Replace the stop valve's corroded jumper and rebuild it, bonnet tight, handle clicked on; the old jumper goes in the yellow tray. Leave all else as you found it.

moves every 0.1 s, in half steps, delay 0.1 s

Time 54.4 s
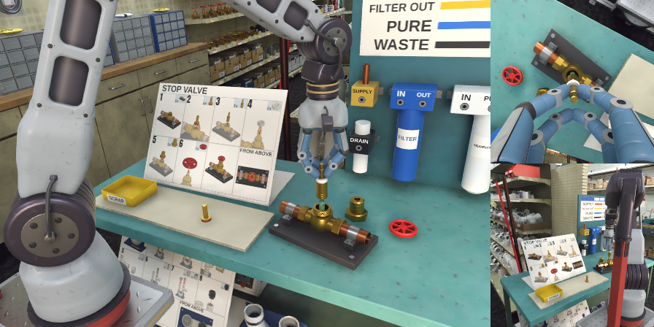C525 R533586422500600500400500506006t519492647i518513647m482505645r482495645e453478393

hold
R502486510
R503478521
R508500545
R511530567
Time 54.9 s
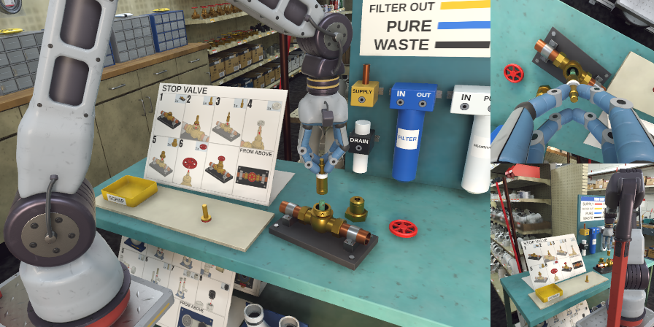C525 R533583425500600500400500506006t519492647i518513647m482505645r482495645e453478393

R512550578
R512556578
R513564577
R511564571
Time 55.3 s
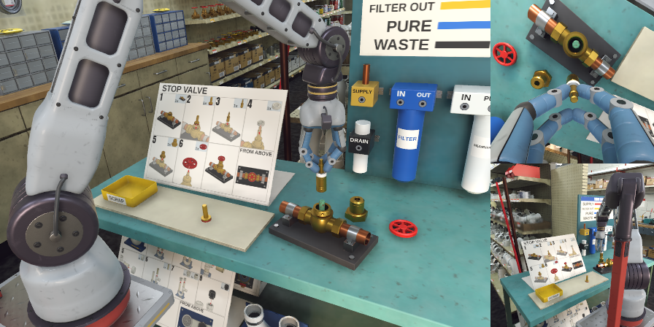C525 R536593440500600500400500506006t519492647i518513647m482505645r482495645e461483402

R510560560
R508556545
R505546527
R501534512
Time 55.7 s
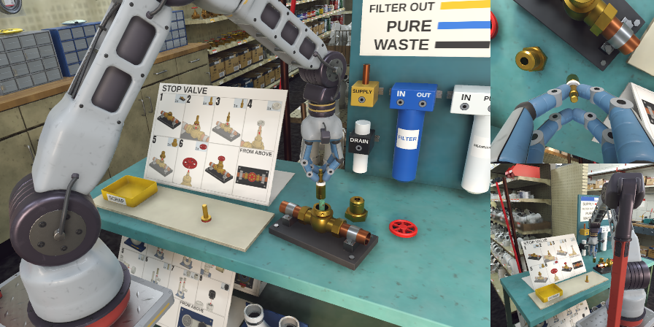C525 R538607454500600500400500506006t519492647i518513647m482505645r482495645e471492413

R499524502
R500520500
hold
hold
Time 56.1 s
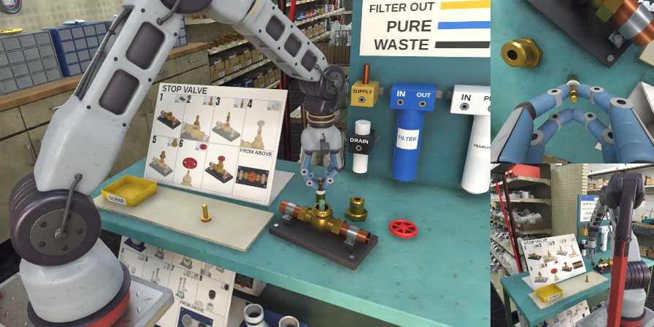C525 R538612455500600500400500506006t519492647i518513647m482505645r482495645e472493414

R500500500
hold
Rt499514493i500478490m500483491r500517491
Rt500505498i500492497m500494497r500506497
Rt500499500i500501500m500501500r500499500
